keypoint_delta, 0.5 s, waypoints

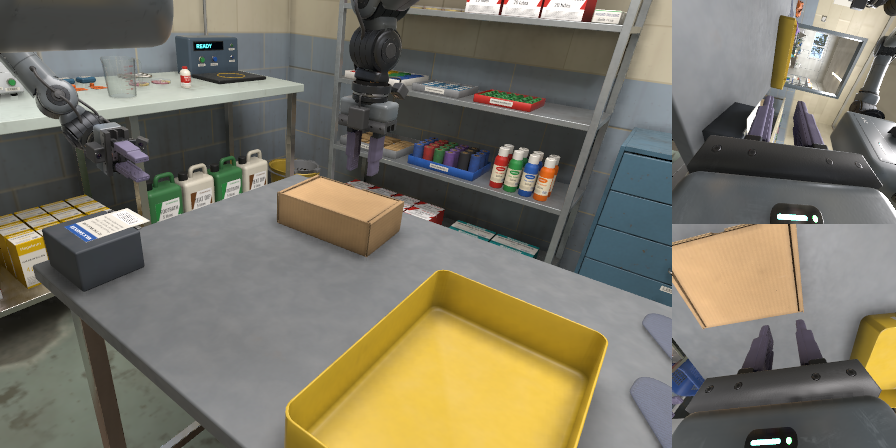R 71 269 797, 0 100 0, 84 0 -54, 34. L -364 314 824, 79 14 -60, 11 -99 -8, 30. Base. Camera 451, 3 45 89, 100 -7 0

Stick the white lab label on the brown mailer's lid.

R501500500500499501500499501 L501500500500500501500500501 B466541500
